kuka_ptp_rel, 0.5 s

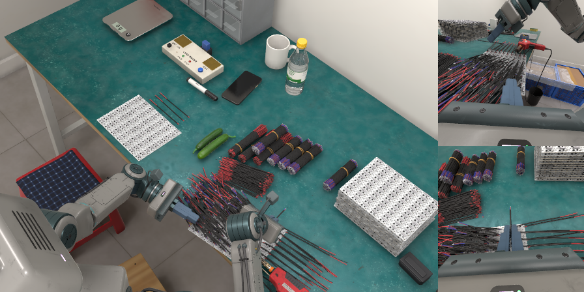R joints 0 21 111 -8 -78 -138, 552 -431 59, 56 -41 -72, -59 -81 0, 2. L joints 49 -21 12 61 -87 -117, 571 -215 21, -43 -87 -23, -90 44 0, 0. Torso joints 736. Camera -274 -294 1405, 62 1 -78, 5 -100 2

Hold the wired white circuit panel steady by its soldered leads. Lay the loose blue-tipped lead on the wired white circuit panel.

R: PTP_REL {A1 0.15, A2 -1.55, A3 -0.13, A4 -1.28, A5 0.09, A6 -0.61}
R: GRIP(0.0)
L: PTP_REL {A1 -0.13, A2 -0.01, A3 0.26, A4 -0.06, A5 -0.06, A6 0.13}
